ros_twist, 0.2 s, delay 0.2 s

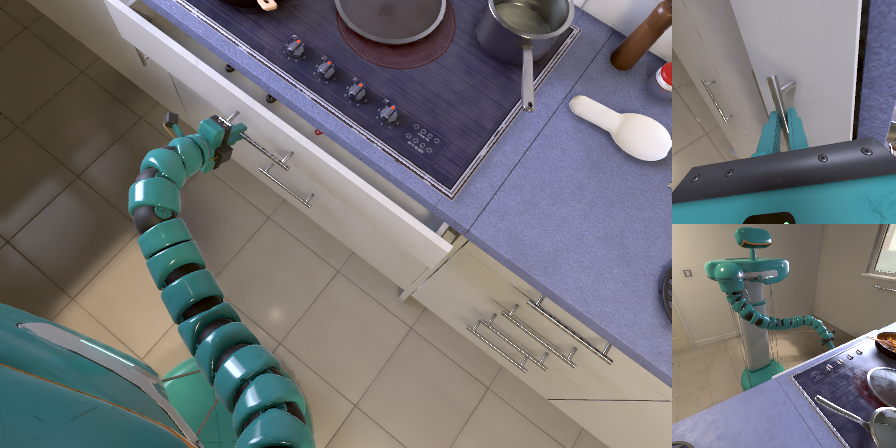R 595 359 36, 83 -1 -56, 56 0 83, 12. Camera 248 -109 1054, 29 15 -94, 61 -79 6

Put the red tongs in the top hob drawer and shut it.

twist: {linear: {x: 0.129, y: 0.004, z: -0.002}, angular: {x: 0.00, y: 0.00, z: 0.00}}
gripper: {position: 0.000}
